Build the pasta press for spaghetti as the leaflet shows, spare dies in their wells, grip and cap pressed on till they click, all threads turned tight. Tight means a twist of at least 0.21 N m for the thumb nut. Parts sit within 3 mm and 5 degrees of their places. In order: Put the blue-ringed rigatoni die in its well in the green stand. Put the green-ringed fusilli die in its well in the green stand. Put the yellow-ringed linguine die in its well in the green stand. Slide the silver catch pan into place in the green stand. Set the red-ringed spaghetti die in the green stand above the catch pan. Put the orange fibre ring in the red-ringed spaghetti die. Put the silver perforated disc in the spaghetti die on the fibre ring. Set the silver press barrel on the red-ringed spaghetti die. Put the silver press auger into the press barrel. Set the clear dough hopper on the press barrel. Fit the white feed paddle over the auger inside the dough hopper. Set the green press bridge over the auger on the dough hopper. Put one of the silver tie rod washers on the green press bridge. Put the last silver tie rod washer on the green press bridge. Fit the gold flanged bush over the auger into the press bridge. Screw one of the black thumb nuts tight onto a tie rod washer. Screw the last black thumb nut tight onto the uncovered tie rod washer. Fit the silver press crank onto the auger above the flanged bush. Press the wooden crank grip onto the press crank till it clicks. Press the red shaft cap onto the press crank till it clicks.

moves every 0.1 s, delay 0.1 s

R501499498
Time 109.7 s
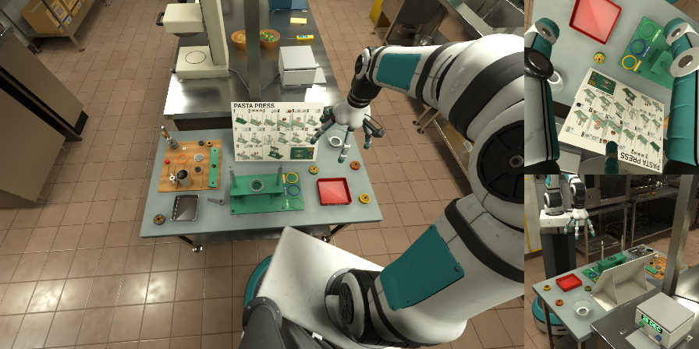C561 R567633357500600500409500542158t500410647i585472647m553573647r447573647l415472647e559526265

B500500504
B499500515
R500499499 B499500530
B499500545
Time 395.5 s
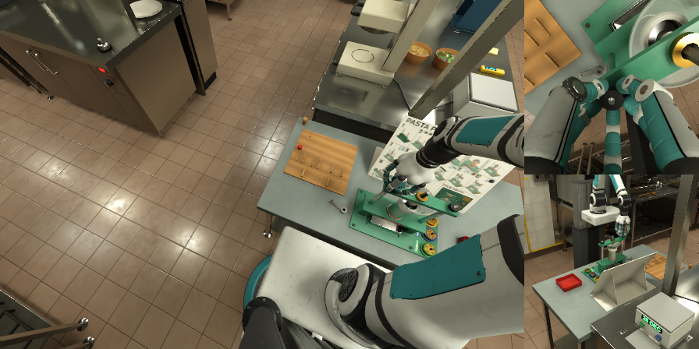C561 R613651322500600500461500408027t500479650i521494651m513517650r489519651l478497650e568525256

Rt500500499l499500500
Rt500499499i501500500m501502500r499502500l498499500
Rt500496498i505498498m502504499r497504499l496498499
Rt500496497i505497496m502504498r497503497l496497498
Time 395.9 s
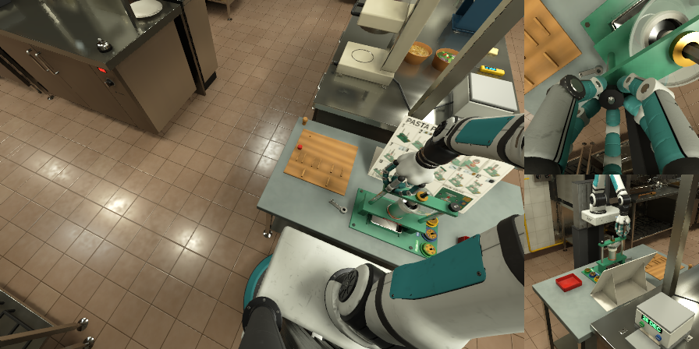C561 R613652322500600500462500408030t500477650i522494651m514518650r488520651l477496650e568525256

Rt500495497m503504498r496503497l495496498
R501499499t500498498i502498498m501502498r498501497l498497498
Rt500500499i500500499r499500498l500498499
Rm499499499l502499500
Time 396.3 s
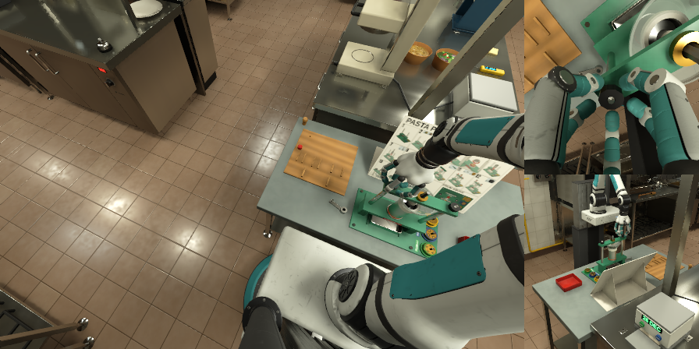C561 R613652322500600500462500408039t500472647i526492647m516522648r485522647l473492647e568525256

R500499499500487500500t500501500r500499500l502500500
R500500499500466500500t500501500
R500500499500452500500
R501500499500448500500i499500500
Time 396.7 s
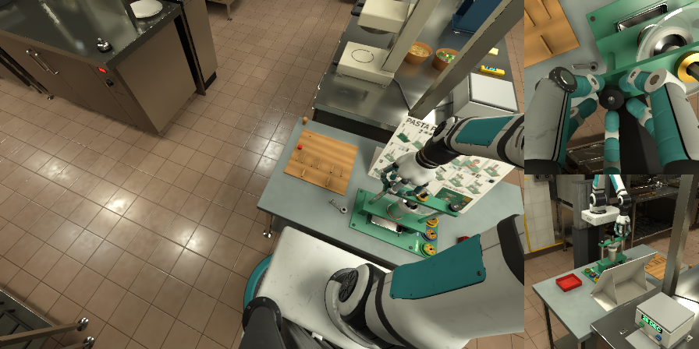C561 R613652322500600500493500400037t500474647i526492647m516521647r485522647l475492647e568525256

R501499499500447500500
R500499499500447500500
R500499499500447500500
R500500499500448500500
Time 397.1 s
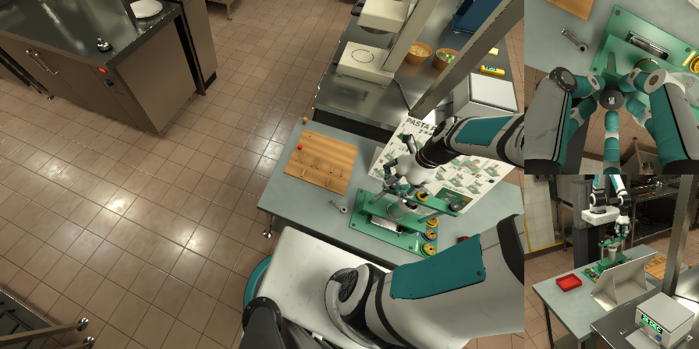C561 R613652322500600500566500425036t500474647i525492646m515521647r485521647l475492647e568525256

R500500499500448500500
R500500499500447501500
R501499499500447501500
R501499499500448500500
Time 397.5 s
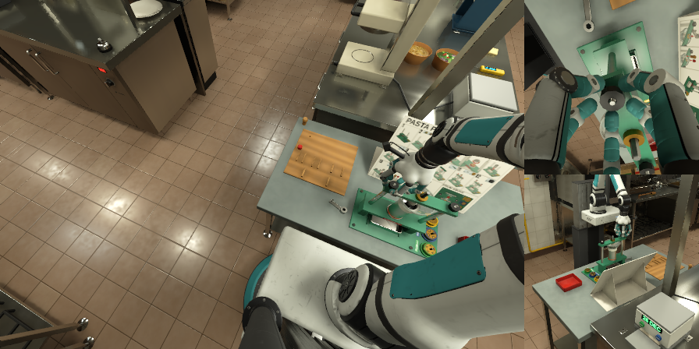C561 R613652322500600500600500493036t500474647i525492646m515521647r485521647l475492647e568525257

R500499499500448500500
R500500499500447500500
R500500499500447500500
R500499499500448500500
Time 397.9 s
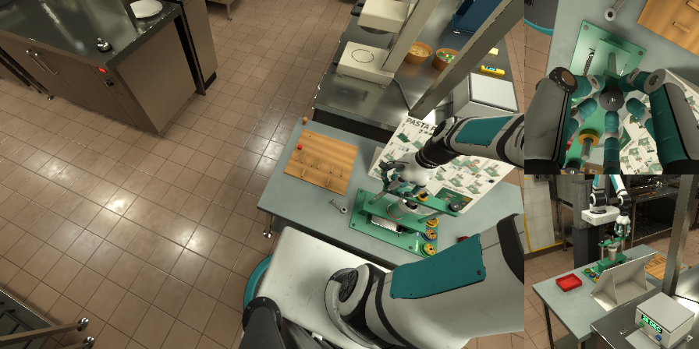C561 R613652322500600500576500565036t500474647i525492646m515521647r485521647l475492647e568525257

R500499499500448500500
R501500499500447500500
R501500499500447500500
R500499499500448500500
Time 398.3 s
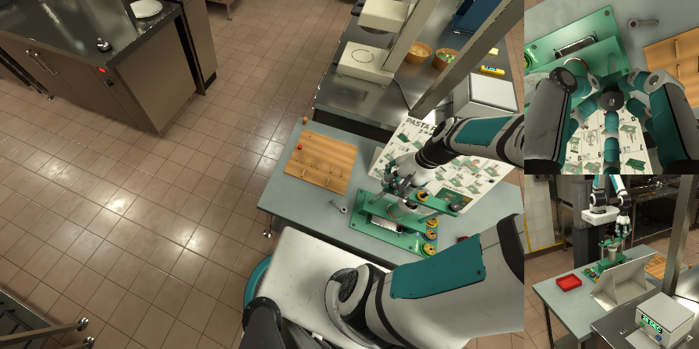C561 R613652322500600500498500600036t500474647i525492646m515521647r485521647l475492647e568525257

R500499499500448500500
R500500499500447500500
R500500499500447500500
R500499499500448500500
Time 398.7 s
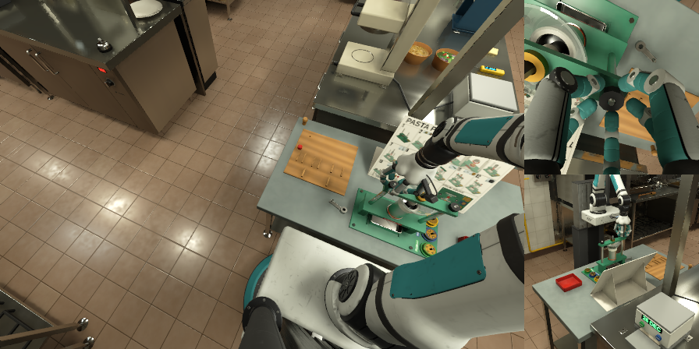C561 R613652322500600500435500576036t500474647i525492646m515521647r485521647l475492647e568525257

R500499499500448500500
R501499499500448500500
R501500499500447500500
R500500499500447500500
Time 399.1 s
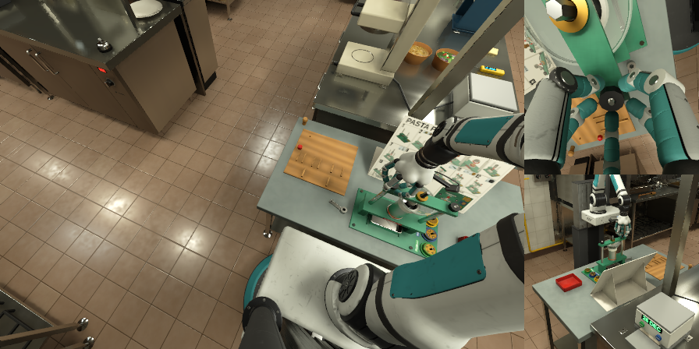C561 R613652322500600500400500499036t500474647i525492646m515521647r485521647l475492647e568525257

R500499499500448500500
R500499499500448500500
R500499499501461500500
R500500499501482500500
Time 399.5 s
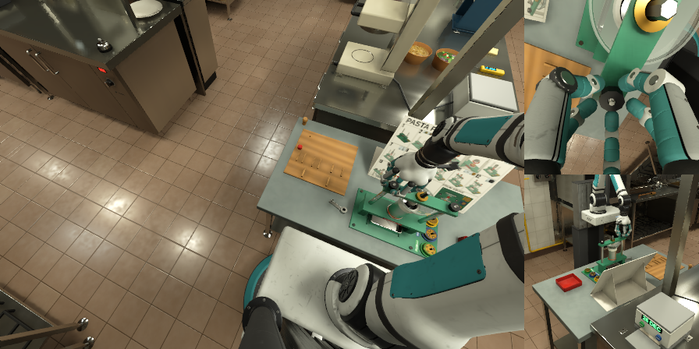C561 R613652322500600500425500434036t500474647i525492646m515521647r485521647l475492647e568525257

R501500499500496500500
hold
R500499499m499499500l501500500
Rt500504500i497501500m497496500r502497500l504501500
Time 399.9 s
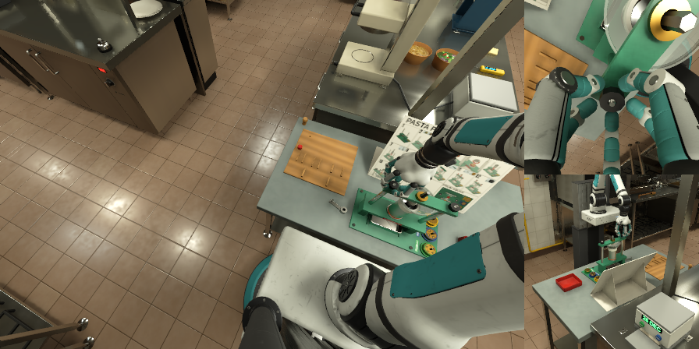C561 R613652322500600500427500432036t500474647i525492646m515521647r485521647l475492647e568525257

Rt500505500i495501500m497495500r503496500l505502500
Rt500505500m496495500r503496500l505502500
Rt500505500i495502500m496495500r503495500l506502500
Rt500505500i495502500m499499499r503495500l506502500
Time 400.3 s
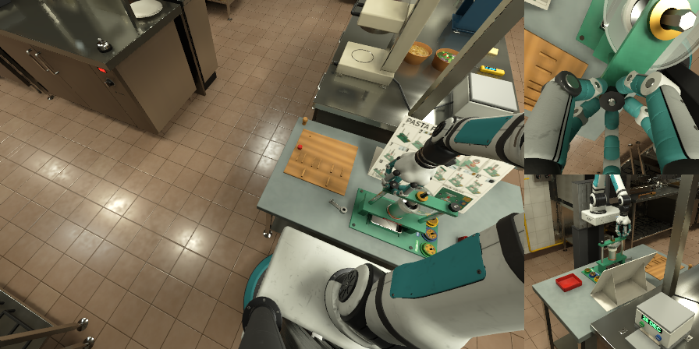C561 R613652322500600500427500432027t500479647i521493647m513517648r487518647l480493647e568525257

Rt500501499i499501499m498497498r501498499l502501499
Rt500505497i493502496m494492495r504494496l508502495
Rt500508495i488504493m490487492r507490493l513504492
Ri489504494m491488493l512504493
hold
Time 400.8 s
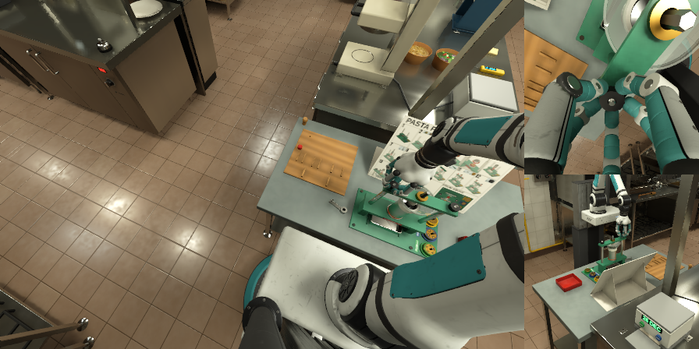C561 R613652322500600500427500432024t500480646i519493646m512516647r489516646l481494647e568525257

R500499499500513500500m492489494r506492495
R500499499500534500500
R500499499500548500500
R500499499500552500500i489504494m491489493r506491494
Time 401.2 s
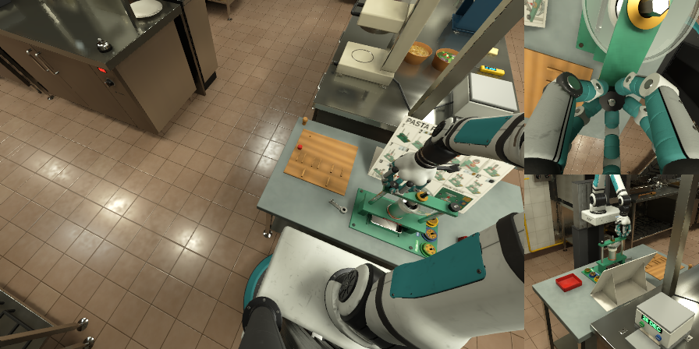C561 R613652322500600500405500468024t500480646i519493646m512516647r489516646l482494647e568525257

R500499499501553500500t500509496i488504494m490488492r507490494l513504493
R500499499501553500500t500510495i486505493m489487491r508489493l515504492
R500499499500553500500t500511495i486505492m489486491r508488493
R500499499500553500500
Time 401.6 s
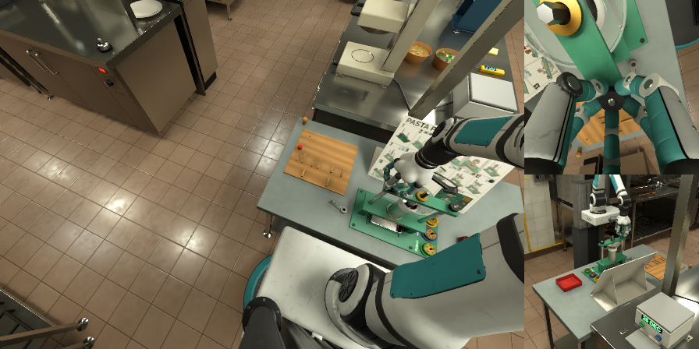C561 R613652322500600500406500535024t500480646i519493646m512516647r489516646l482494647e568525257

R500499499500553500500
R500499499500552500500l515505491
R500499499500552500500
R500499499500553500500
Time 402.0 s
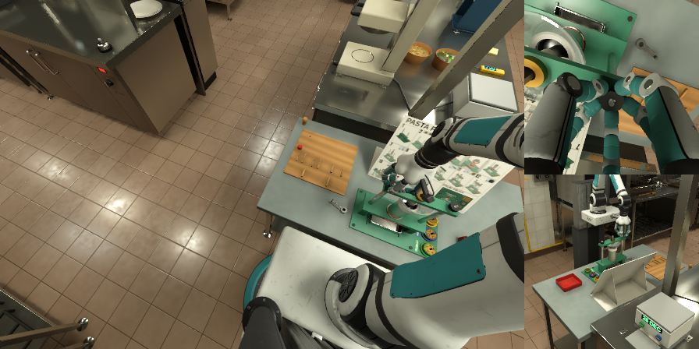C561 R613652322500600500458500591023t500480647i519493646m512516647r488516646l482494647e568525257

R500499499500553500500
R500499499501553500500
R500499499501552500500
R500499499500552500500
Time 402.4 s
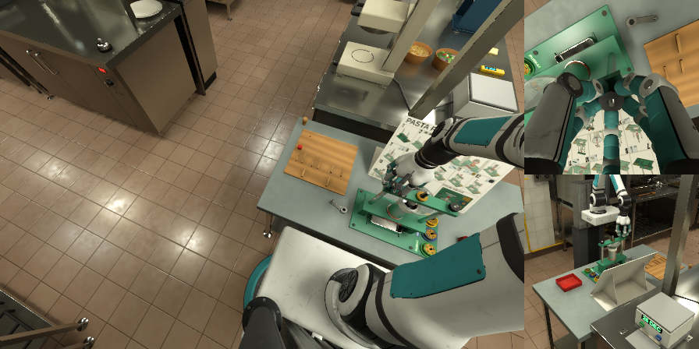C561 R613652322500600500543500590023t500480647i519493646m511516647r488516646l481494647e568525257

R500499499500553500500t500511494m490486491r510489492
R500499499500553500500
R500499499501553500500
R500499499501553500500
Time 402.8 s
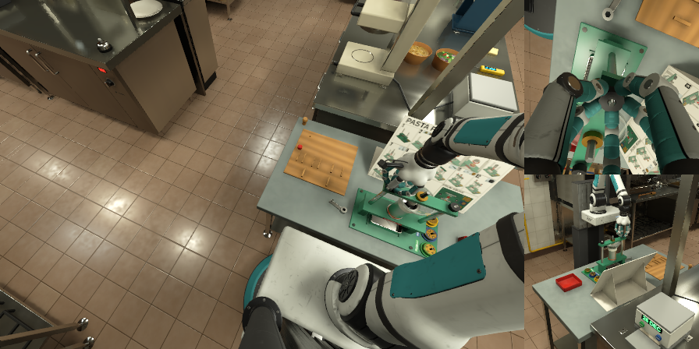C561 R613652322500600500594500533023t500480646i519493646m512516647r489516646l481494646e568525257

R500499499500552500500
R500499499500552500500
R500499499500553500500
R500499499501553500500
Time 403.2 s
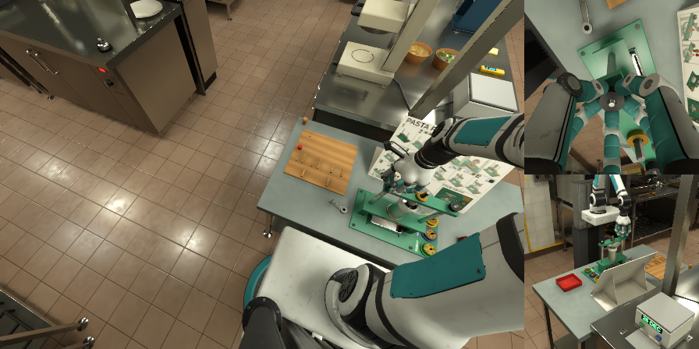C561 R613653322500600500594500467023t500480646i519493646m512516647r489516646l481494646e568525257

R500499499501553500500
R500499499500552500500
R500499499500552500500
R500499499500553500500
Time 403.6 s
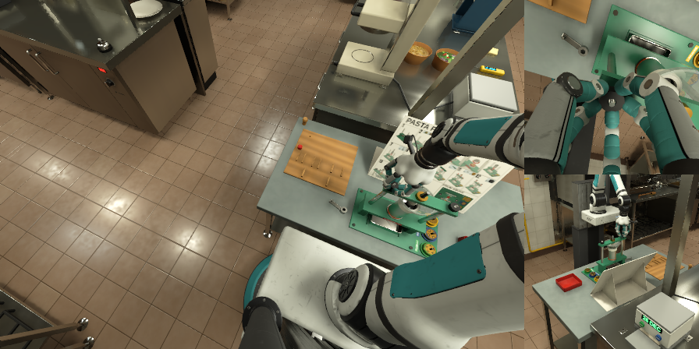C561 R613653322500600500535500406023t500480646i519493646m512516647r489516646l482494646e568525257

R501499499500553500500
R501499499500552500500
R500499499501539500500
R500499499501518500500
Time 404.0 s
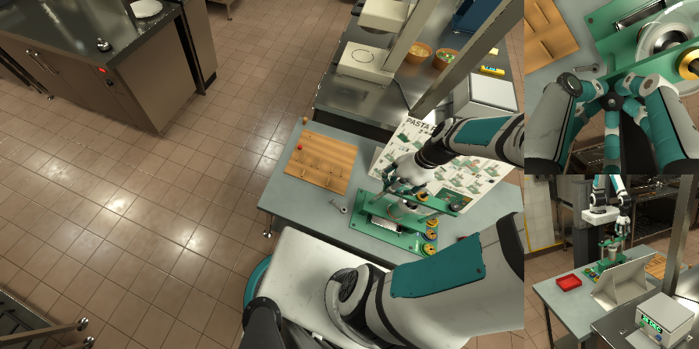C561 R613653322500600500470500405023t500480646i519493646m512516647r489516646l482494646e568525257

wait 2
R501499499500500500500t500508496i490503495m493490494r506491495l511503495
Rt500502499i497501499m498497499r502497499l503501499
Rt500499500i501500500m500501500r500501500l499500500
R500499499
Rt500499499m500500499r500501499
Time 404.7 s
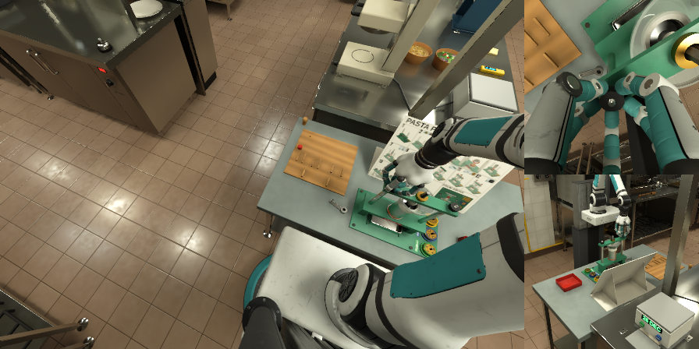C561 R613652322500600500462500408026t500479647i520493647m513517648r488517647l480494647e568525257

Ri501500499m501500499l500500499
Rt500497500i503499500m502502500r498502500l497499500
Rt500496501i504498500m503503500r497503500l496498500
Rt500497500i503499500m502503500r498503500
Rt500498500
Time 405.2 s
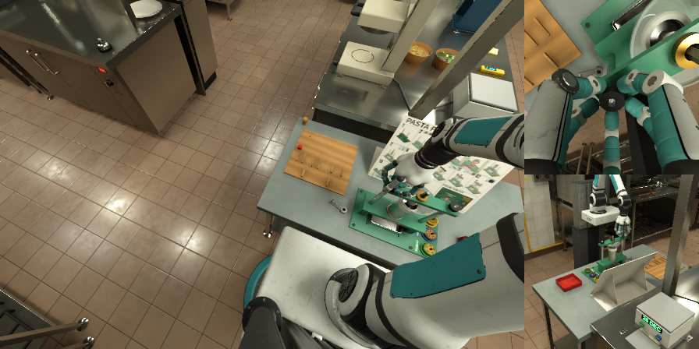C561 R613652322500600500462500408033t500475647i523492646m515520647r486520646l477493647e568525257

R501499499500495500500r499501500
R501499499500476500500
R500499499500458500500
R500500499500449500500
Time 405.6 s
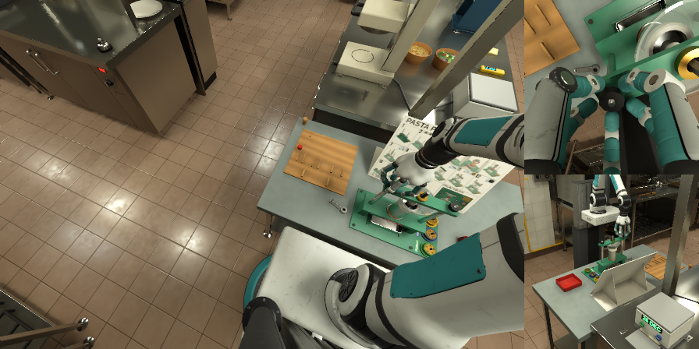C561 R613652322500600500484500401036t500474646i524492646m516521647r485521646l476492647e568525257

R500500499500448500500
R500499499500448500500
R500499499500447500500
R500499498500447500500
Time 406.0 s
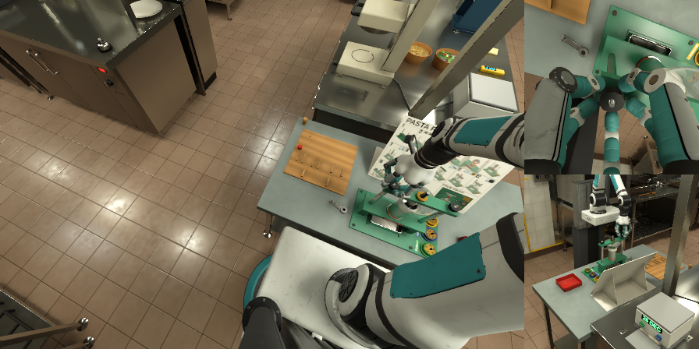C561 R613652322500600500558500418036t500474646i524492646m516521647r485521646l476492647e568525257

R500499498500447500500
R501499499500448500500
R501500499500448500500
R500500499500447500500
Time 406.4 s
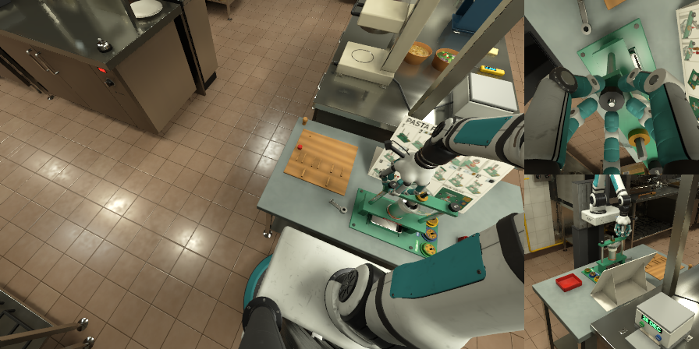C561 R613652322500600500600500493036t500474646i524492646m516521647r485521646l476492647e568525257

R500499499500447500500
R500499499500448500500
R500499499500448500500
R500499499500447500500
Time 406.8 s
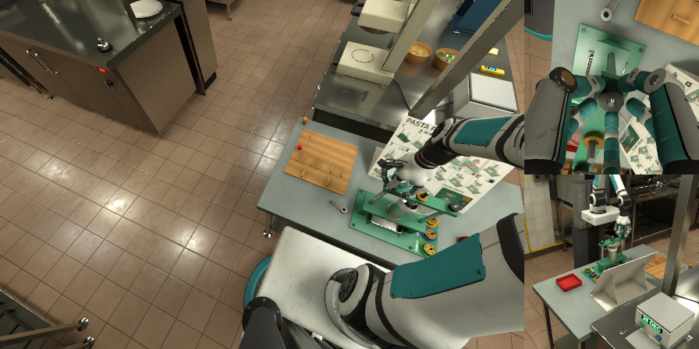C561 R613652322500600500576500565036t500474646i524492646m516521647r485521646l476492647e568525257

R501499499500447500500
R501500499500448500500
R500500499499448500500
R500499499500448500500
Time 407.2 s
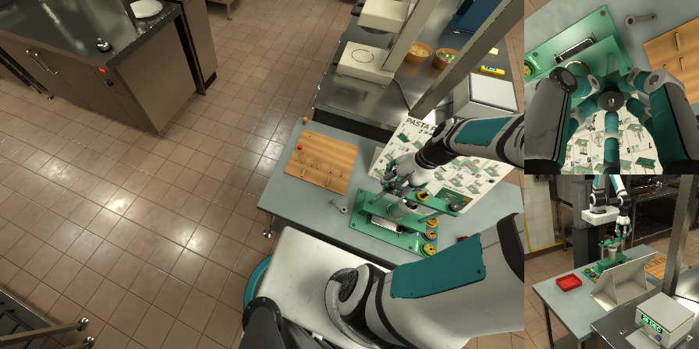C561 R613653322500600500508500600036t500474646i524492646m516521647r485521646l476492647e568525257

R500499499500447500500
R500499498500447500500
R500499499500447500500
R501499499500448500500
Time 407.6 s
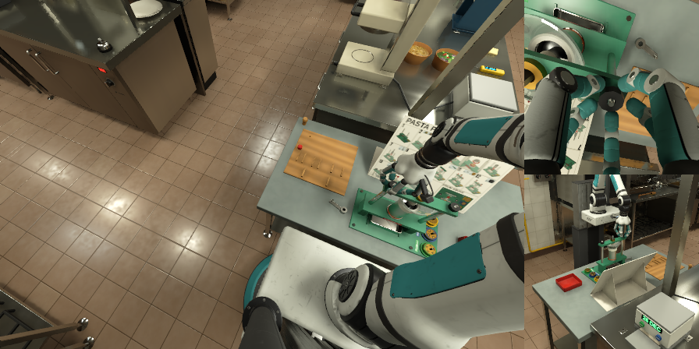C561 R613652322500600500443500582036t500474646i524492646m516521647r485521646l476492647e568525257

R501500499500448500500
R500500499500448500500
R500499499500447500500
R500499499500447500500
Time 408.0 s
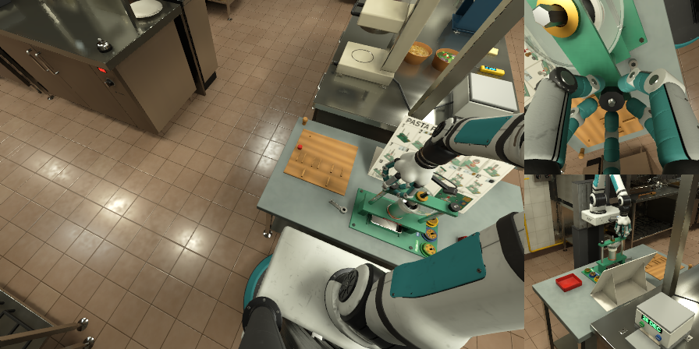C561 R613652322500600500402500519036t500474646i524492646m516521647r485521646l476492647e568525257

R500499499501448500500
R500500499501448500500
R500499498500452500500
R500499499500471500500
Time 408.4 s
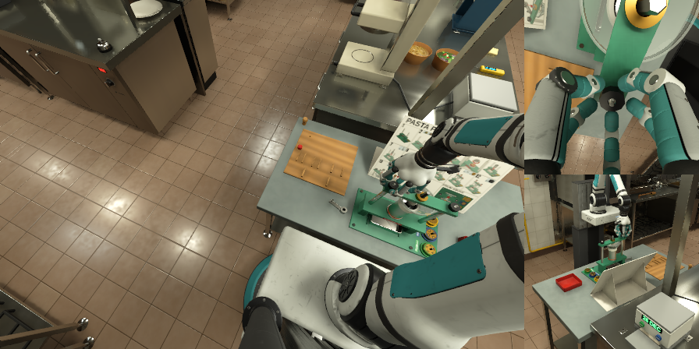C561 R613653322500600500417500445036t500474646i524492646m516521647r485521646l476492647e568525257

R501499499500490500500
hold
hold
Rt500501500i499501500m498498499r501499500l502501499
Rt500504500i497501500m496495499r503496500l505502499
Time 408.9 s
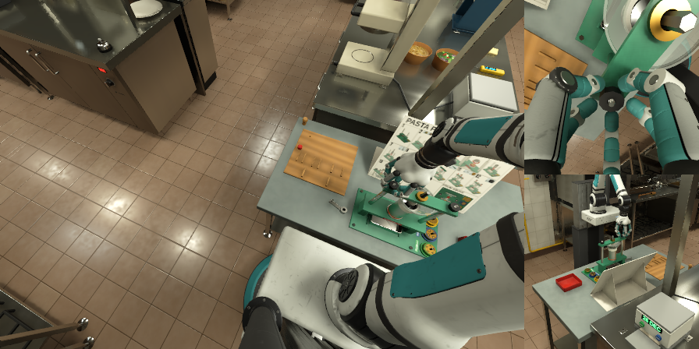C561 R613652322500600500427500431036t500474646i524492646m515521647r485521646l476492647e568525257

Ri497501501l505502500
Rt500504500i496501500m497496500r503496500
Rt500504500i496501500m499499500r503496500l504501500
Rt500504500i495502500m500501500r503496500l499500500
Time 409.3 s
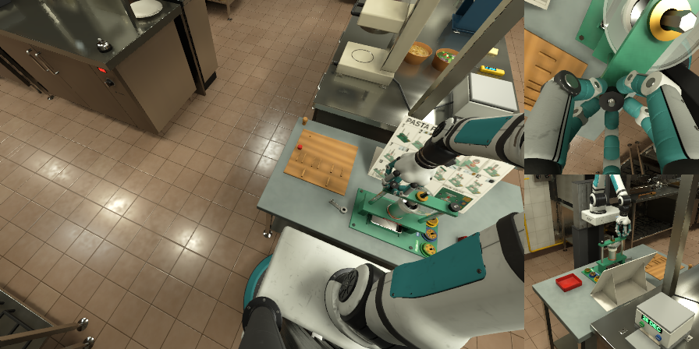C561 R613652322500600500427500431027t500479647i521493646m513517647r488517647l480493647e568525257

Rt500499500r500500499l499500500
R500500499t500503498i496501497m496495497r503495497l506502497
Rt500507496i490503494m493490494r507490493l512504494
Rt500508496l512504494
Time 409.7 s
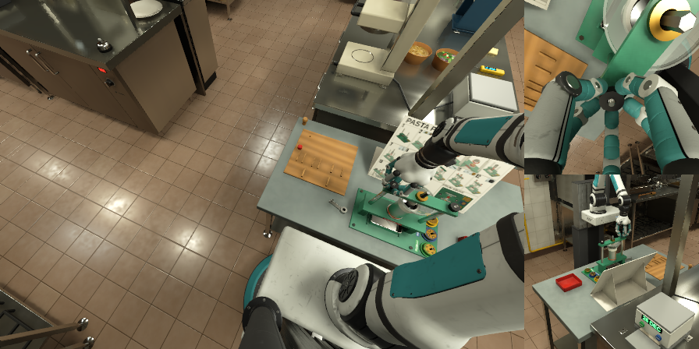C561 R613652322500600500427500432026t500479646i519494647m512517646r488517647l480494647e568525257

R500499499500505500500
R500499499500524500500r507491495l510504495
R500499499500542500500m493492496r506491495
R500499499501551500500i490504495m492492495r506490495l511503495
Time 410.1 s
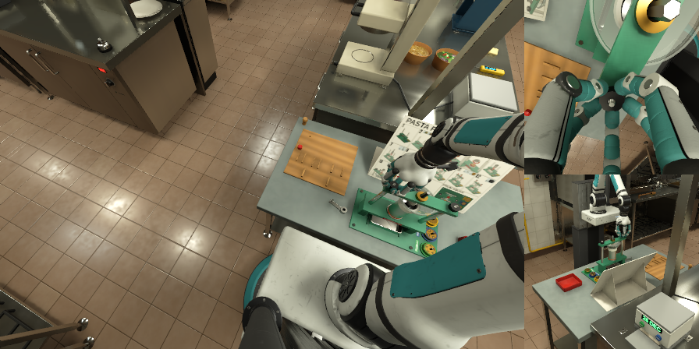C561 R613653322500600500413500450024t500480646i519493646m513516646r489517646l481494646e568525257

R500499499501553500500t500509496i488505494m491490494r507489494l512503494
R500499499500553500500t500510495i487506492m490489493r507487493l514503493
R500499499500552500500i486506492r508487492
R500499499500552500500
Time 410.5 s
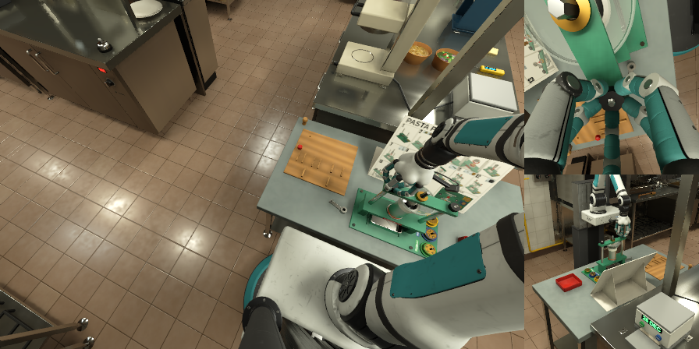C561 R613653322500600500403500526023t500480646i519493646m512516646r489516646l481494646e568525257

R500499499500553500500
R500499499500553500500
R500499499500553500500
R500499499500553500500
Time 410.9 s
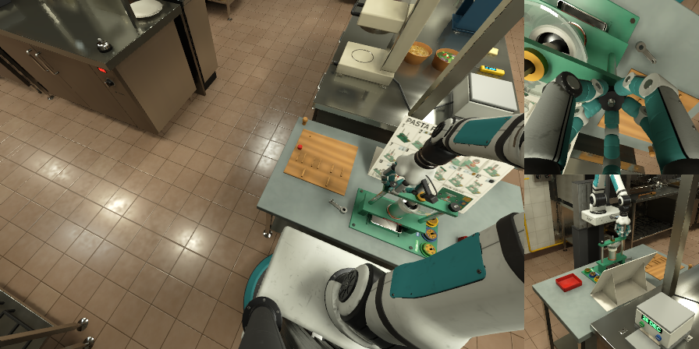C561 R613653322500600500449500586023t500480646i519493646m512516646r489516646l481494646e568525257

R500499499500552500500
R500499499500552500500
R500499499501553500500
R500499499501553500500
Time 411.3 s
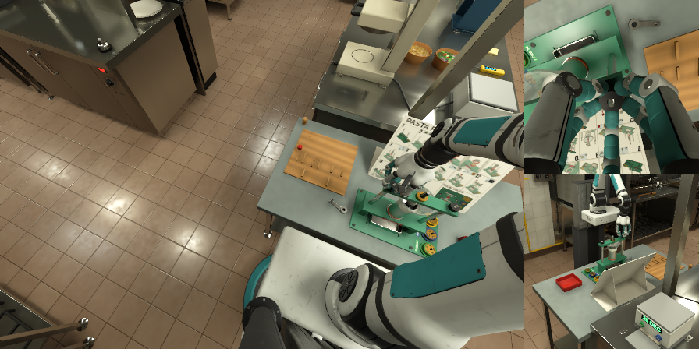C561 R613653322500600500525500597023t500480646i519493646m512516646r489516646l481494646e568525257

R500499499500553500500
R500499499500552501500
R500499499500552500500
R500499499500553500500
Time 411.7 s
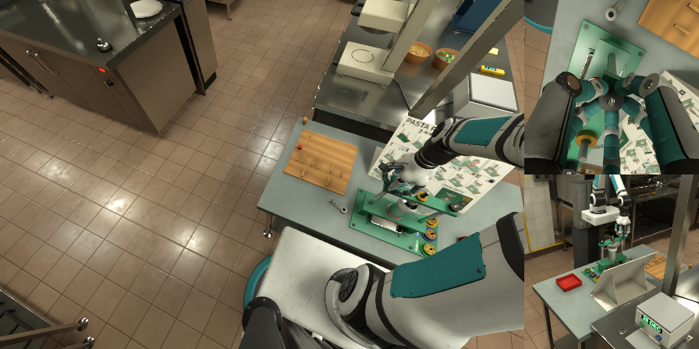C561 R613653322500600500586500552023t500480646i519493646m512516646r489516646l481494646e568525257

R500499499501553500500
R500499499501553500500
R500499499500553500500
R500499499500552500500
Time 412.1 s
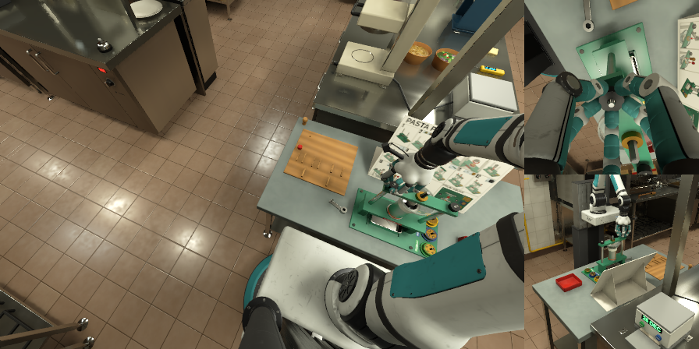C561 R613653322500600500597500476023t500480646i519493646m512516646r489516646l481494646e568525257

R500499499500552500500
R500499499500553500500
R500499499500553500500
R500499499501553500500
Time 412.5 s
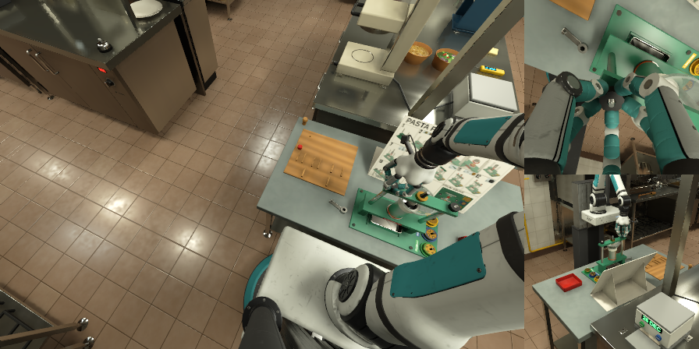C561 R613653322500600499543500410023t500480646i519493646m512516646r489516646l481494646e568525257

R500499499501552500500
R500499499500552500500
R500499499500548500500m490489492r507487492
R500499499500529500500
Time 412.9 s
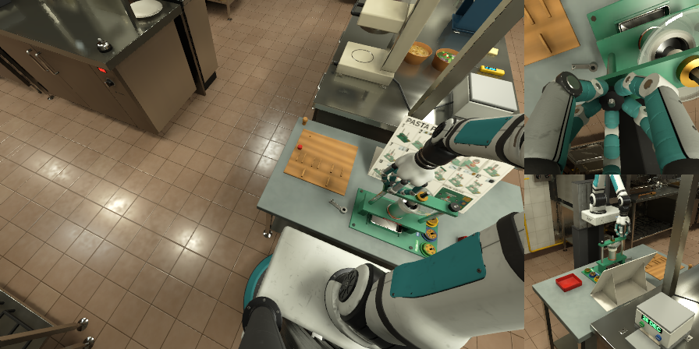C561 R613653322500600500478500403023t500480646i519493646m512516646r489516646l481494646e568525257

R500499499500510500500
Rt500509496i489505494m491491494r506489494l512503494
Rt500507497i491504495m493493495r505491495l510502495
Rt500505498i493503497m495495497r504494497l507502497
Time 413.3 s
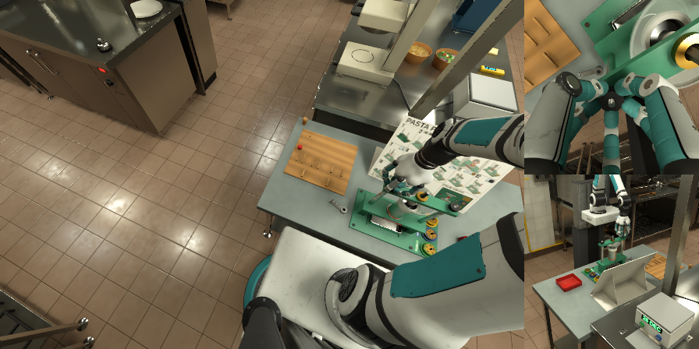C561 R613653322500600500462500408024t500480646i519494646m512516646r488516646l481493646e568525257

Rt500502499i498501499m498498499r501498499l502501499
Rt500500499i500499500m500499500r500500499l499500500
Rt500499500m500500499r500500499
Ri501500500
Rt500499500m500501500r499500500l499500500
Rt500497500i503499500m502503500r498503500l497499500
Rt500496499i503499499m502503500
Rt500498500
